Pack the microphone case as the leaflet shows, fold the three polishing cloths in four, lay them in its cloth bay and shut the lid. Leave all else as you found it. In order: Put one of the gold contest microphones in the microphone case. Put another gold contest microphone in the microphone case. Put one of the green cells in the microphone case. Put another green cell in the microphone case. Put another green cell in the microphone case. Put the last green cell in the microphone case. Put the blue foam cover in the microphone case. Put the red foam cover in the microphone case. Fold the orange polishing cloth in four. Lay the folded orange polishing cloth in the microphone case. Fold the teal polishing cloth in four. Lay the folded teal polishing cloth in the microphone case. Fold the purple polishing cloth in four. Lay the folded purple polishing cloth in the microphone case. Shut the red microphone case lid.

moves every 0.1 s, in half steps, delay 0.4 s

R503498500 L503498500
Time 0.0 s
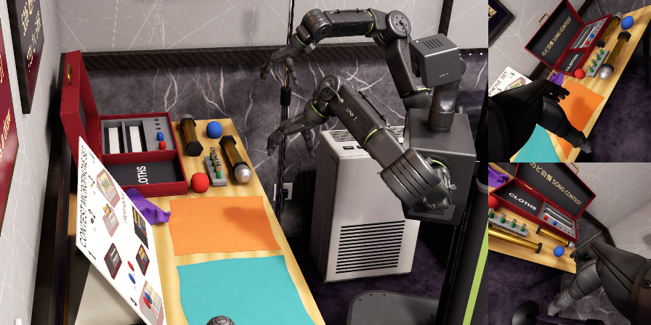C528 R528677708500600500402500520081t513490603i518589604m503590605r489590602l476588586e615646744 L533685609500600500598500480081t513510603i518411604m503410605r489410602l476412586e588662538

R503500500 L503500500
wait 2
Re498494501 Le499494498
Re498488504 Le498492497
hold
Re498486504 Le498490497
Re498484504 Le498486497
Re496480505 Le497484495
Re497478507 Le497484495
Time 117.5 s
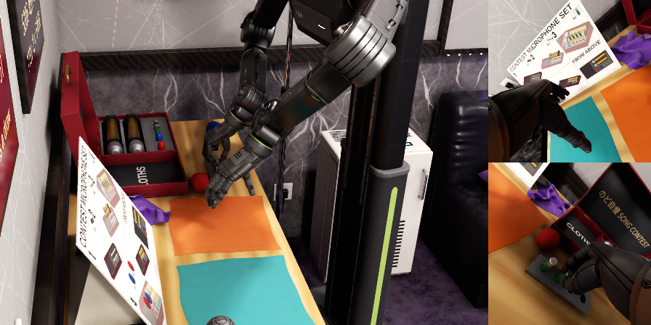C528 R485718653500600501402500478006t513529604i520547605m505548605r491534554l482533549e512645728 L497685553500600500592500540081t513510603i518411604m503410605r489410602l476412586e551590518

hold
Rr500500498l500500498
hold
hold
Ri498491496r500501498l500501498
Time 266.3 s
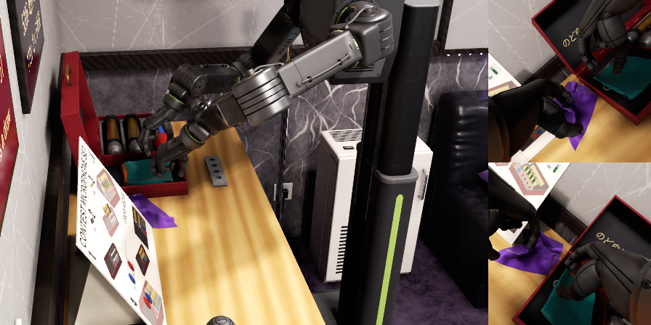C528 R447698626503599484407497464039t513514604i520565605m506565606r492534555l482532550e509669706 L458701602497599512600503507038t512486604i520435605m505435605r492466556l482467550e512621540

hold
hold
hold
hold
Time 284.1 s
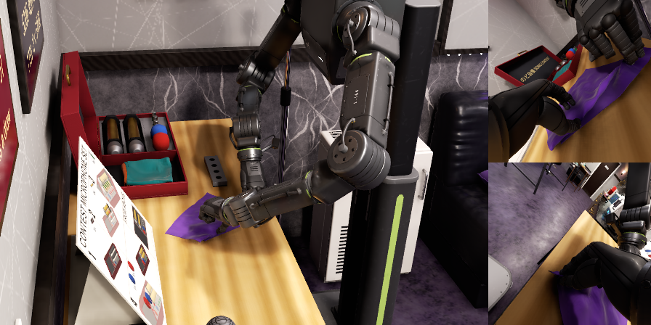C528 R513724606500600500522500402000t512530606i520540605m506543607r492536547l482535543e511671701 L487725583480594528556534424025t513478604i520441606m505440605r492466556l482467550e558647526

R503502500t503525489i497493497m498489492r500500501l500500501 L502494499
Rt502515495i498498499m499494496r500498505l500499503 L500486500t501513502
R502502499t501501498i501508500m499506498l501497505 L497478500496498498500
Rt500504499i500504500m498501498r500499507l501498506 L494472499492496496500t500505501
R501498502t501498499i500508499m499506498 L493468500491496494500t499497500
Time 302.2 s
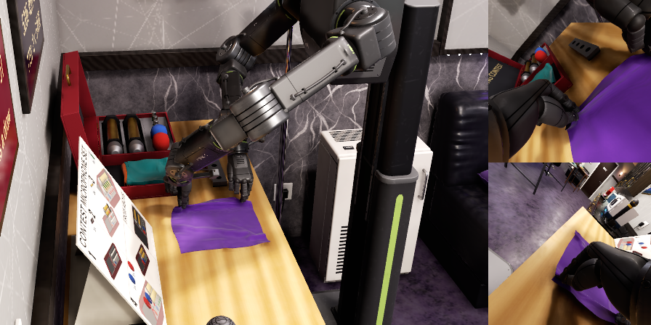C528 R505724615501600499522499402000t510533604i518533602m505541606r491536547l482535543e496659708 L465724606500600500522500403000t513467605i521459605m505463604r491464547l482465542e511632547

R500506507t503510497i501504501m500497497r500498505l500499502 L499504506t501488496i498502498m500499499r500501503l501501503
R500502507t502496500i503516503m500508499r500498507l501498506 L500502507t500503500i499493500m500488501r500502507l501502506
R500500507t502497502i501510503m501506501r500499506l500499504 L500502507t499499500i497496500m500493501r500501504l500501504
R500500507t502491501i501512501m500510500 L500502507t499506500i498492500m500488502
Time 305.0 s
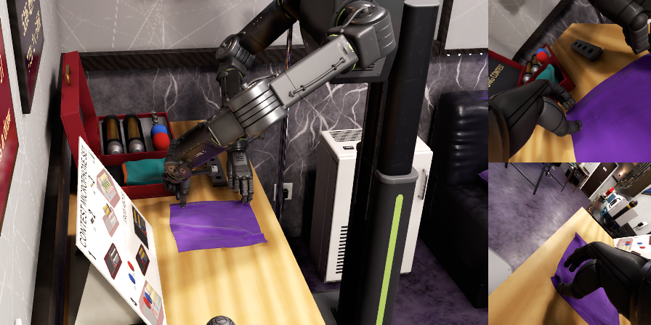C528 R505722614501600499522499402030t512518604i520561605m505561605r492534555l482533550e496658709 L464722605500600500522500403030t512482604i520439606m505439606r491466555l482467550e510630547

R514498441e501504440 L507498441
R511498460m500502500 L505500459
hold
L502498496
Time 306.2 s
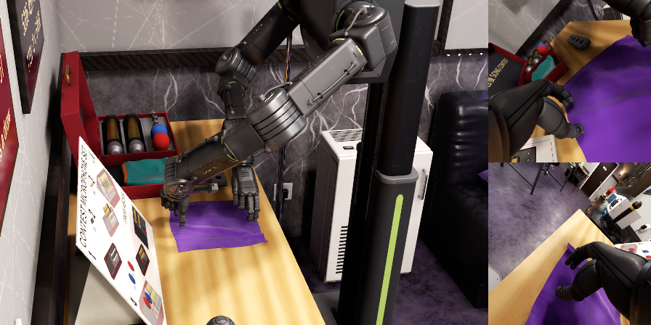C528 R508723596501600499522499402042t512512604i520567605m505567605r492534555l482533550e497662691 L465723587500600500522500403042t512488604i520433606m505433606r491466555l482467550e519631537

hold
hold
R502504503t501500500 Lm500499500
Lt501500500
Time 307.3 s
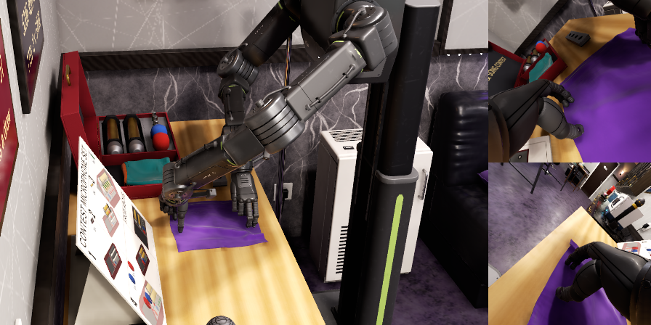C528 R507727596500600499522499402042t512512604i520567605m505567605r492534555l482533550e498663689 L464727588500600500522500402042t512488604i520434605m505434605r491466555l482467550e518635540

R501506502t501505500i500495500m500495500 Lt501495500m500504500
Ri500495500m500495500 Li500504500m500504500
Rt501500500i500495500m500495500 Lt500495500i500504500m500504500
Ri500495500m500495500 Li500504500m500504500
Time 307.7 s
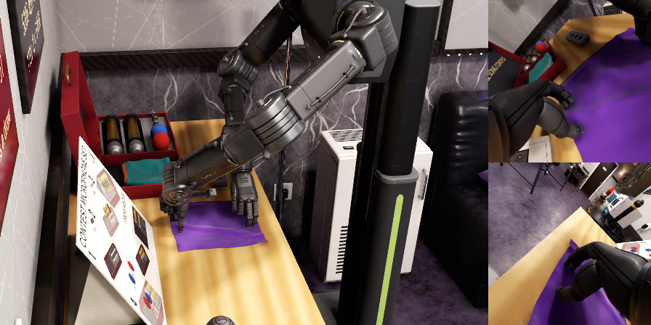C528 R507727596500600498522498402037t512512604i520562605m505562605r492534555l482533550e498663690 L464726588500600500522500402037t512487604i520437605m505438605r491466555l482467550e518635540

Ri500495500m500495500 Lt500494500i500504500m500504500
Ri500495500m500495500 Lt500494500i500504500m500504500
Ri500494500m500495500 Li500504500m500504500
Ri500494500m500495500 Lt500498499i500504500m500504500
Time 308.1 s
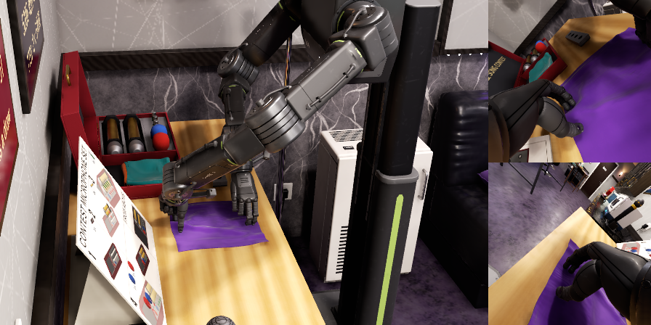C528 R507727596500600498522498402031t512512604i520556605m505556605r492534555l482533550e498663690 L464726587500600500522500403031t512486605i520442605m505443605r491466555l482467550e518635540

R501506504i499494500m500495500 Li500504500m500504500
Ri499494500m500495500 Li500505500m500504500
Ri500494499m500495500 Lt500498500m500504500
Ri500493499m500495500 Li500505500m500504500
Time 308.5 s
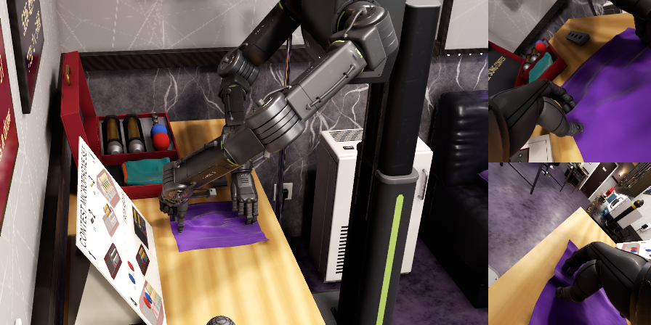C528 R508727595501600498522498402026t512512604i520550606m505550605r492534555l482533550e498663690 L464726587500600500522500403025t512485605i520447605m505447605r491466555l482467550e518635540

Ri500494499m500495500 Li500505500m500504500
Ri500495499m500495500 Li500505500m500504500
Rt501514498i498496498m499496497r500500499l500500499 Li500505500m500504500
Rt503526494i496491496m499491494r500500497l500500498 Li500505499m500504500
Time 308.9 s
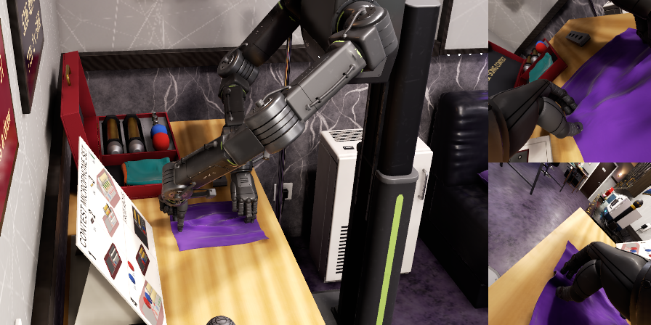C528 R507727595501600498522497402019t512512604i520544605m505544605r492534555l482533550e498663690 L464727588500600500522500403019t512484604i520452605m505452605r491466555l482467550e518635541

Rt504535490i495489494m498488492l501500498 Li500505499m500504500
Ri497491495l501501498 Lm500504500
Rt502525491i497489494m499490495r500500498l501501498 Lt501491499i499501499m500501499
Rt502525490r500500498 Lt502479495i497506497m499506496r500500498l501500498
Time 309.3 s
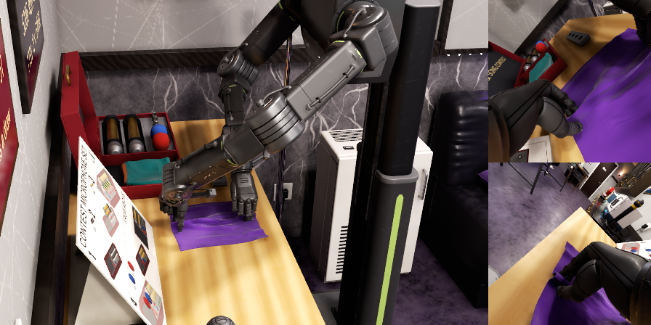C528 R507727596501600498522498402007t512517604i519536603m505537603r492534555l482533549e498663690 L464727588500600500522500403014t512484604i520458605m505457605r491466555l482467550e518635540

Rt502526490r500500498l500500498 Lt503469490i496509495m499510493
Rr500500498l500500498 Lt503471489i496509495m499511493r500500497
Rt502527489r500500498 Lm499509495l501500498
Rr500500498l500500498 Lm499510495r500500498
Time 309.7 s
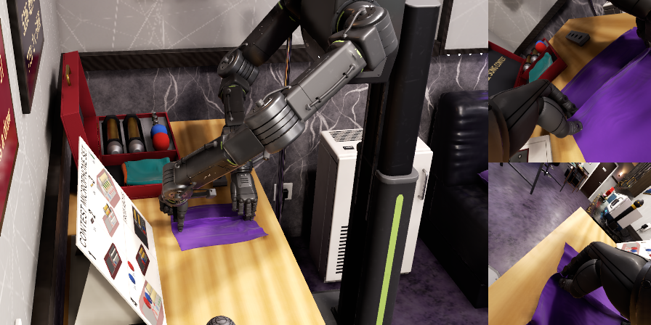C528 R507727596501600498522498402000t514525603i519537604m505534603r492534552l483534547e498663690 L464727587500600500522500403006t513481604i519464603m505461604r491466555l482467550e518635540

Rr500501498 Lt504474489r500500498l500500498
Rl500501499 L501502502m498511494r500500498l500500498
Rl500501499 Lr500500498
Rr500501499 Lt504473489r500500498l500499498
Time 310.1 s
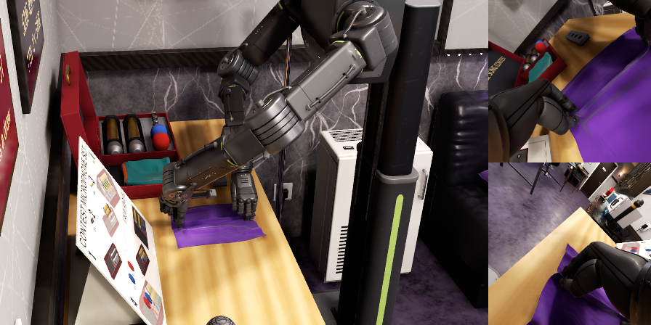C528 R507727596501600498522498402000t514525603i519537604m505534603r492534550l482534545e498663690 L464727587500600500522500403000t512473603i520464603m505464603r492466552l483467547e518635540

Lr500500498
Lr500499498
Rr499501499 Lt504473488l500499499
Lr500499499
Lr500499499
R501498502 L501498502
R501492502503500500500 L501492502
R503488500 L501488502r500499499
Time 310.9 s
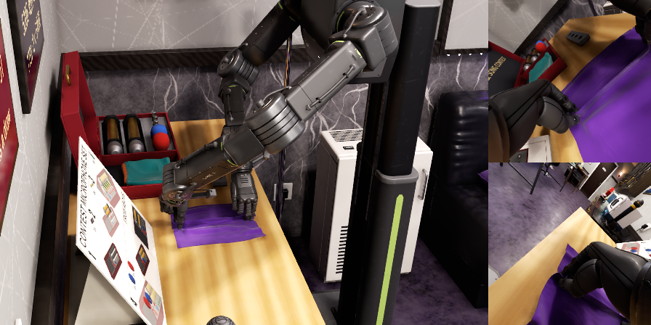C528 R507727596501600498522498402000t514525603i519537604m505534603r491536547l482535543e498663690 L464727587500600500522500403000t512472603i520464604m505464604r492465548l482465543e518635540

R503482498504500502500 L502480499t504473488
R507466490 L506464491
R509450481 L509448481e507460473
R510438473 L509438474e511452467
R509434471 L510436473e511450467
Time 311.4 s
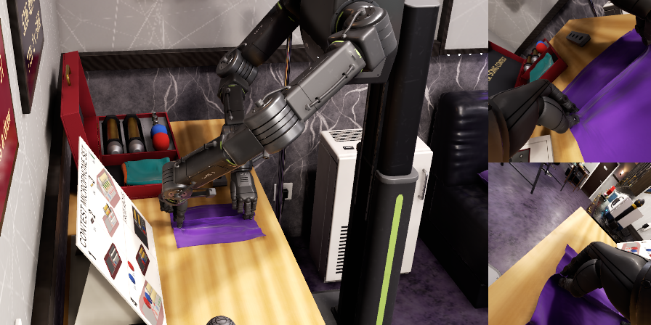C528 R507726595500600499522499402000t514526603i519537604m505534603r491536547l482535543e498663690 L464726587500600500522500403000t512472603i520464604m505464604r492464547l482465543e518635540

R511434470 L510436473e517456468
R509434471 L510434473499500498500
R509434471 L509434471
R510438473 L509438474
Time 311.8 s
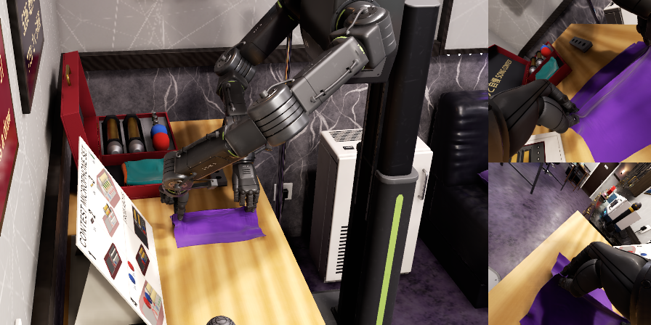C528 R508717592500600500522500402000t514526603i519537604m505534603r491536547l482535543e496661687 L465717584499600500522501403000t512472604i520464604m505464604r492464547l482465543e520629535

R509456481 L507456483
hold
R503492500
hold
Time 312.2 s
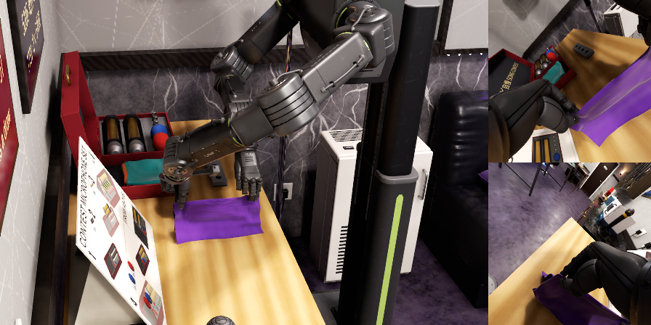C528 R510706586500600500522500402000t514526603i519537604m505534603r491536547l482535543e494658683 L467706579500600500522500403000t512472604i520464604m505464604r492464547l482465543e523620529

hold
hold
hold
hold
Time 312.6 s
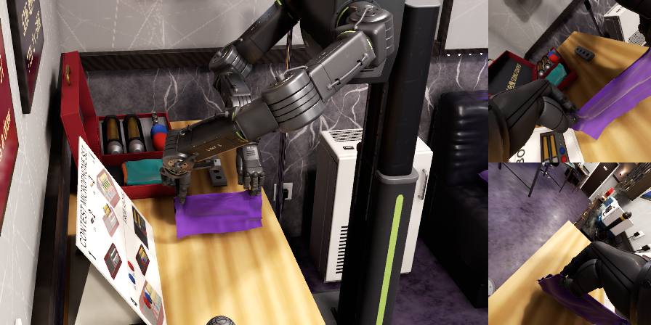C528 R510702584500600500522500402000t514526603i519537604m505534603r491536547l482535543e493657680 L467702577500600500522500403000t512472604i520464604m505464604r492464547l482465543e525617527

hold
hold
hold
hold
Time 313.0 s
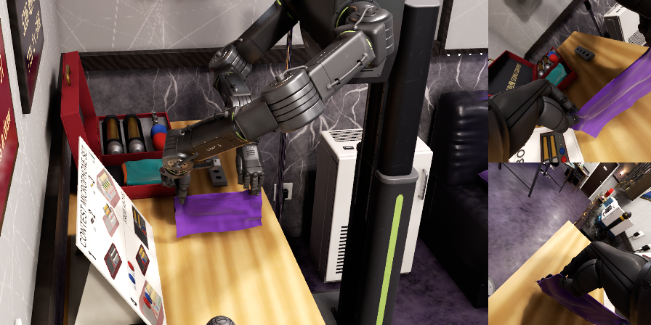C528 R510702584500600500522500402000t514526603i519537604m505534603r491536547l482535543e493657680 L467702577500600500522500403000t512472604i520464604m505464604r492464547l482465543e525617527

hold
hold
hold
hold
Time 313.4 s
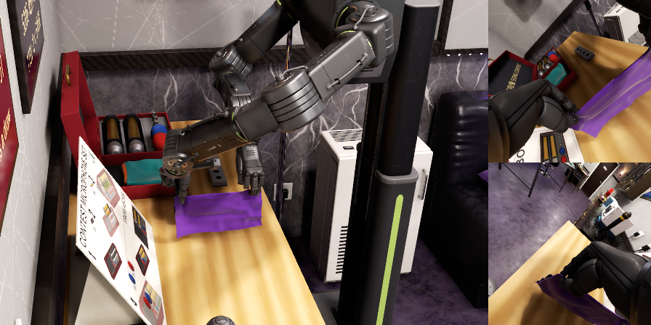C528 R510702584500600500522500402000t514526603i519537604m505534603r491536547l482535543e493657680 L467702577500600500522500403000t512472604i520464604m505464604r492464547l482465543e525617527

hold
R498510514 L498508514
R495520528 L495518528
R494528536 L494526536
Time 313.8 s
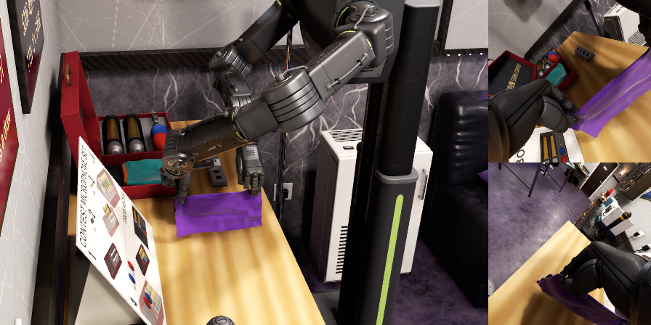C528 R510702584500600500522500402000t514526603i519537604m505534603r491536547l482535543e493657680 L467702577500600500522500403000t512472604i520464604m505464604r492464547l482465543e525617527

R492530540 L493528539
R492532537 L492530537e474518526
R494532536 L494530536e473518527
R494532536 L494532533
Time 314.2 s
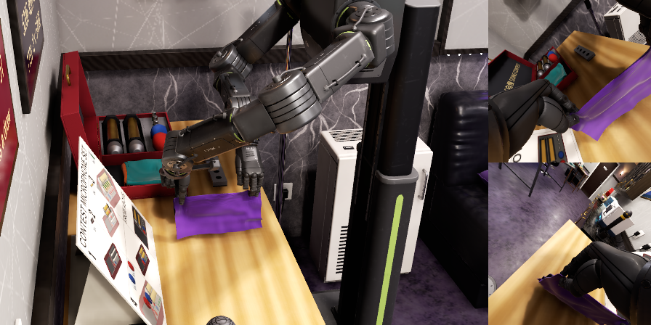C528 R510704587500600500522500402000t514526603i519537604m505534603r491536547l482535543e493657682 L467704579500600500522500403000t512472604i520464604m505464604r492464547l482465543e524618528

R496532535 L493532535
R494534536 L494532536
R493534535 L493532535
R493534535 L494532536
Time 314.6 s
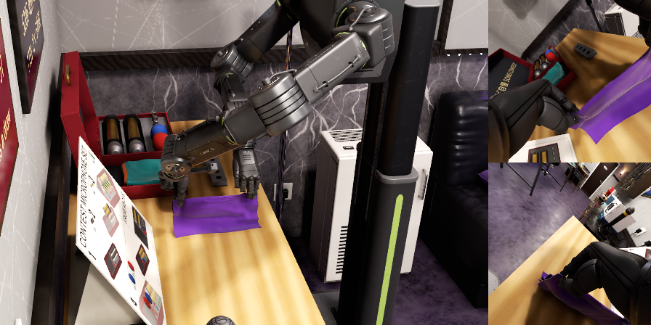C528 R508710593500600500522500402000t514526603i519537604m505534603r491536547l482535543e494659688 L465709586500600500522500403000t512472604i520464604m505464604r492464547l482465543e520621532

R494534533 L493532535
R496534535 L494534533
R496532535 L494532533
R494528533 L496528532
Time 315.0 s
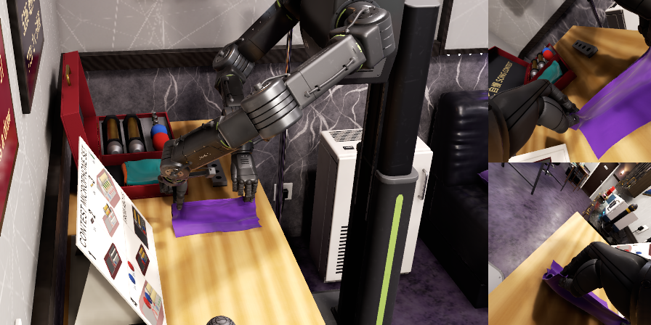C528 R507716599500600500522500402000t514526603i519537604m505534603r491536547l482535543e495660694 L464716591500600500522500403000t512472604i520464604m505464604r492464547l482465543e516626537

R494522529 L494522529500500503500
R494520526 L495518528
R497516524 L496516525
R498512518 L498510518
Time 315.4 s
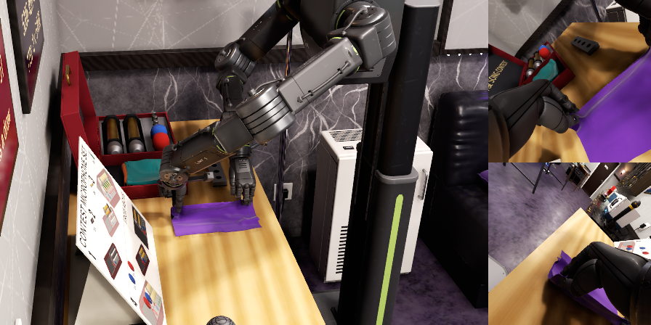C528 R506722605500600500522500402000t514526603i519537604m505534603r491536547l482535543e496661699 L462722597500600500522500403000t512472604i520464604m505464604r492464547l482465543e514631542

Le492504513
hold
hold
hold
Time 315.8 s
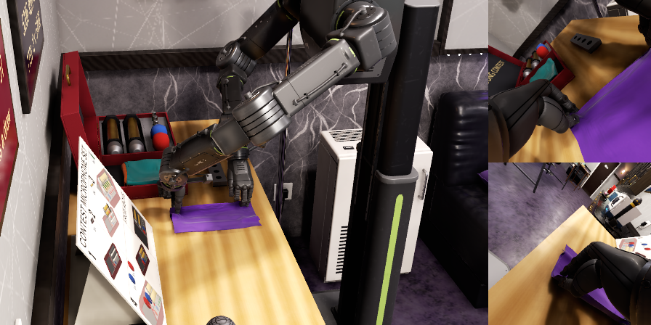C528 R505725609500600500522500402000t514526603i519537604m505534603r491536547l482535543e497661702 L461725602500600500522500402000t512472604i520464604m505464604r492464547l482465543e512634547

R501498502t502526490i495488494 L501498502t503474488
R501498504t501519493i498495497m500498497r500500501l500500501 L501498504t502481493i498503498m499503496r500501501l500500501
R500498507t499506499i501510502m501513502r500499505l501499505 L500498507t501495499i501490502m500489501r500502505l500501503
R500498507t498496501i501515501m501521502r500498507l500499504 L500498507t500506501i500481502m500482502l500501504
R500498507t498492501i500518501m501519502l501499505 L500498507t500509501i500483501m501484501
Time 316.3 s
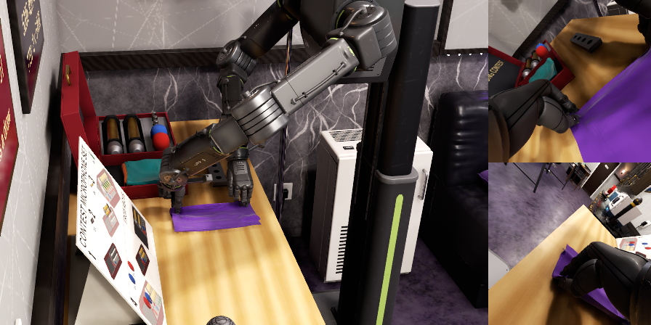C528 R505726610500600500522500402000t514526603i519537604m505534603r491536547l482535543e497660703 L461726602499600500522500402000t512472604i520464604m505464604r492464547l482465543e511634548

R500498510i500514500m502514501r500499504l500499503 L500496507t500510501i500486500m501486500r500500502
R498494514t500496500i500507500m501506500 L499494513i500494500m500493500r500500502l500500501
R497492520t500499500l500500501 L498490521t500502500l500500501
R497490524 L497490527r500500503l501501503
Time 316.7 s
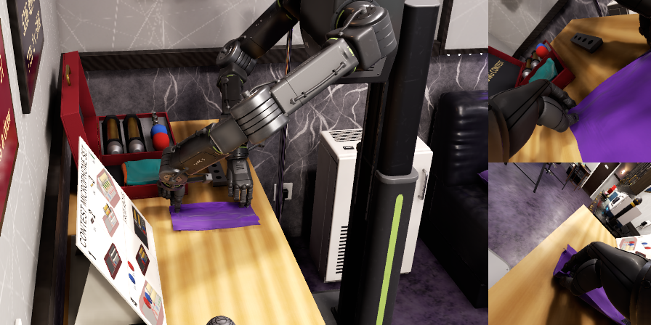C528 R504725611500600500522500402004t513529603i520545605m504545605r491535551l482534546e497660704 L461725603499600500522500403002t513470603i521455605m505455605r492466551l482466546e511634548

R496488525t500499500i500501500m500501500 L497486524499500498500t500501500i500499500m500499500
R495480523500504500500 L502478513496496498500l500500501
R496470518500508500500t500497500i500503500m500502500 L506470501494492499500t500502500i500498500m500498500
R496462515500512500500 L510464493493490497500m500498500
